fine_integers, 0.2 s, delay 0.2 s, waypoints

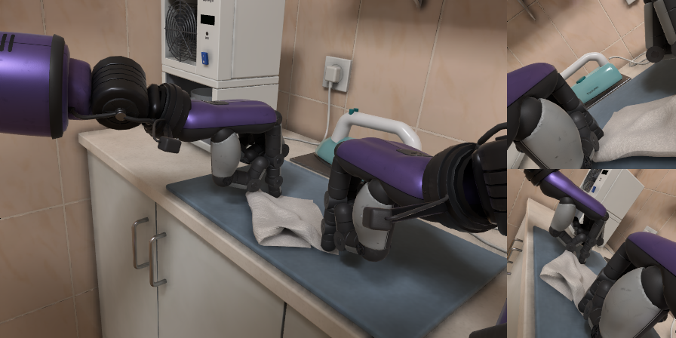R 748 -354 875, 36 22 -91, 87 26 41, 0, tips 37 77 141, 32 74 214, 11 76 130, -17 70 116, -39 68 105. L 916 -255 873, 24 -41 -88, -55 69 -47, 0, tips 36 -77 140, 31 -82 217, 11 -76 130, -18 -70 116, -39 -68 105. Camera 169 -256 1204, 93 5 -37, 8 -99 7
74793,-35354,87467,17158,23511,5926,0,3665,7692,14052,3186,7371,21403,1094,7632,12981,-1746,7017,11590,-3898,6759,10462,91640,-25466,87315,-9542,27944,-7267,0,3636,-7691,14041,3068,-8202,21728,1097,-7582,12999,-1776,-6987,11570,-3860,-6823,10473

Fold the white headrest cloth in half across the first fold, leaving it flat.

74684,-34461,87271,17179,23526,5938,0,3719,7704,14031,3190,7201,21345,1093,7635,12976,-1741,7018,11645,-3932,6748,10435,91585,-23896,86905,-9538,27898,-7367,32,3636,-7716,14032,3048,-8122,21644,1095,-7582,12990,-1773,-6987,11606,-3856,-6788,10562
